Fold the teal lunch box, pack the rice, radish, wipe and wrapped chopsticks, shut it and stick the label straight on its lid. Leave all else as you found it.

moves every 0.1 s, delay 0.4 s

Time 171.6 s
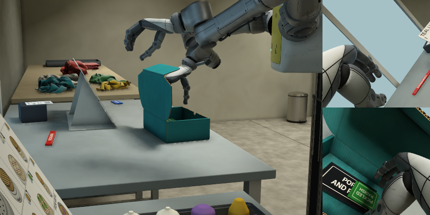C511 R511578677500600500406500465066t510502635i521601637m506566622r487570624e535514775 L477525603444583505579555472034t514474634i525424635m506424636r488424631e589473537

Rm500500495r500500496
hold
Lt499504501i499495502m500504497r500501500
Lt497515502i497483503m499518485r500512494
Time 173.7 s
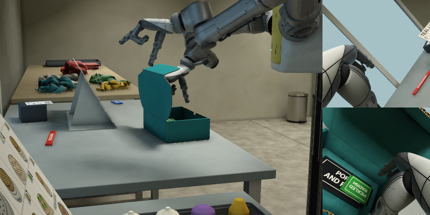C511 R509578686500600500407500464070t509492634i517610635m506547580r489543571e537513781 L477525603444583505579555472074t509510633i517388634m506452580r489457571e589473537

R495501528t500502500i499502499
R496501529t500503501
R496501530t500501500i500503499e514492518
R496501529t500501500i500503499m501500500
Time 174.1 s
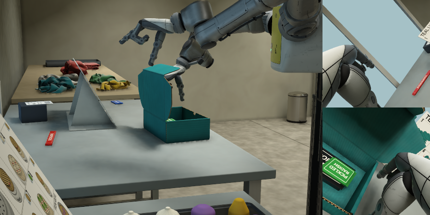C511 R506579703500600500407500463065t509495634i517605637m507547580r489543571e545510798 L477525603444583505579555472074t509510633i517388634m506452580r489457571e589473537

R495501528500499500500t500502499
R495501528i500502499
R496501529t500502500
R496501529
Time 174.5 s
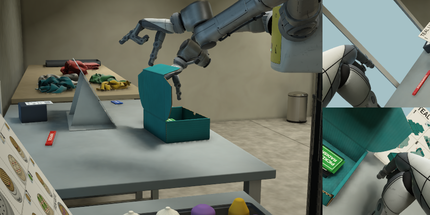C511 R503580717500600500407500463062t510497634i516604637m506547580r489543571e554507809 L477525603444583505579555472074t509510633i517388634m506452580r489457571e589473537

R496501529i500508498
R496501528t500505500i500504499e513489512
R495501528t500500499i500507498e513491511
R495501528t500501500i500501499e513493510
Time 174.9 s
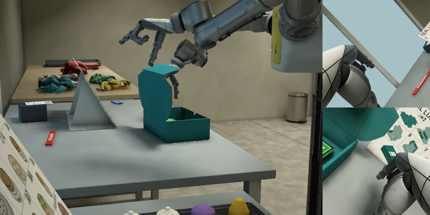C511 R501581729500600500407500462059t510499634i516601637m507547580r489543571e561504816 L477525603444583505579555472074t509510633i517388634m506452580r489457571e589473537

R496501529500499500500t500501500i500500499
R496501529i500496499
R496501529t500503500i500505499
R495501528t500508500i500500499m500500498r500501498
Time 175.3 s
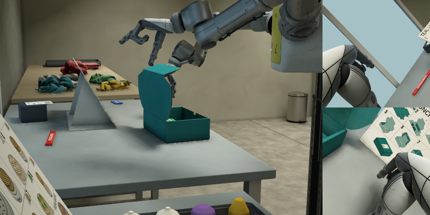C511 R498582741500600500407500462059t510501634i516604636m507547580r489543571e567500822 L477525603444583505579555472074t509510633i517388634m506452580r489457571e589472537

R495501528t500502500i500503499m499500500r500501500
R496501528i500497499m500500501r500500501
R496501529t500498500
R495501528500499500500i500497500
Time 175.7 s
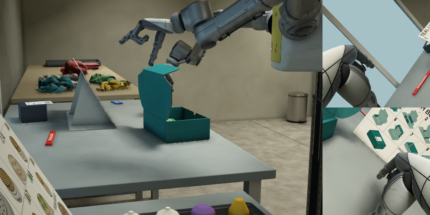C511 R496582754500600500408500461055t511505634i516604636m507547580r489543571e573497826 L477525603444583505579555471074t509510633i517388634m506452580r489457571e589472537

R495501528t500501500i500495500
R496501528e504489502
R496500528t501502500i500496500
R495500528i500499500
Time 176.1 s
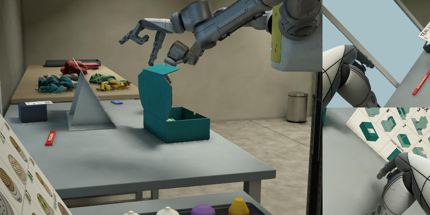C511 R493583766500600500408500461052t511505634i516601635m507547580r489543571e578494828 L477525603444583505579555471074t509510633i517388634m506452580r489457571e589472537

R495501530t500507500i500494500m500500498r500500498
R494502539500499500500t501502499i500498499m499500500r501500500
R492503547t501503496i500496496
R492502545t500502499i500498500m500501500
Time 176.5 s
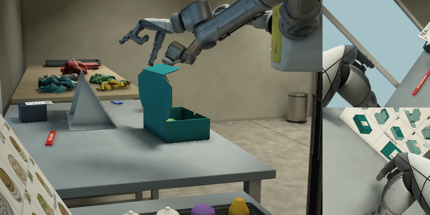C511 R491584779500600500408500460048t511507634i516596636m507547580r489543571e580490829 L477525603444583505579555472074t509510633i517388634m506452580r489457571e589472537

R494501536t500499499i500500499m501500500r499500500
R496499521t500501500i500498500r499500500
R499498507t500505499i500494499m500500499r500500498
R501498500501500500500t500500499i500501500m499500500r501500500
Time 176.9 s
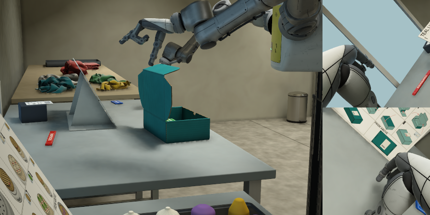C511 R488586797500600499409500459041t512511631i516591633m506547580r490543571e578483828 L477525603444583505579555471074t509510633i517388634m506452580r489457571e589472537

Rt500502500i500499500r500500499
R502500500t500505500i501495500m500500497r500501497
Rt500507500i501492500r500500497 L501499500
Rt500505499i500495499m501500497r500500497
